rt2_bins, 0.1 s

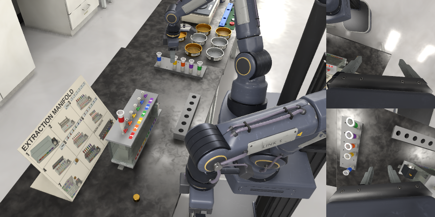R 384 -427 212, 0 1 -100, -11 99 1, 42. L 281 449 432, 0 0 -100, 0 100 0, 110. Base. Camera 334 807 1115, 5 -70 -71, -100 -8 0

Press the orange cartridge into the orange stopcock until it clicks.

0 121 111 120 127 128 115 158 128 128 128 128 128 128 0 128 128 128
